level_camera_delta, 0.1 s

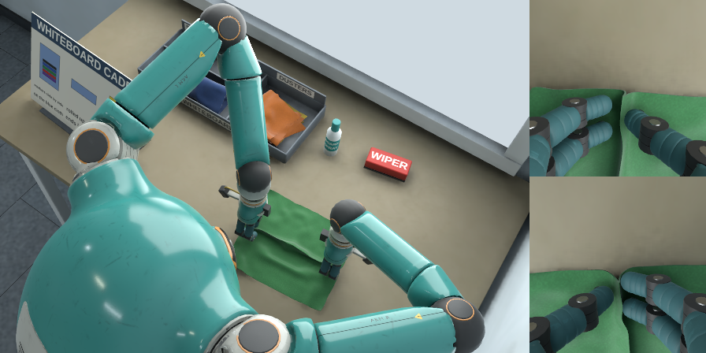R 195 1247 537, 1 100 0, -47 0 -88, 6, tips 0 -12 145, 12 11 146, -12 11 146. L 5 1246 632, 0 100 0, 48 0 88, 9, tips 0 14 146, 12 -13 147, -12 -12 147. Base. Camera 1264, 2 85 53, 100 -3 0

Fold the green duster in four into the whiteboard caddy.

R500504499499500500495t500504500i500496500m500496500 L499503500500500500491t500494499i500505500m500505500
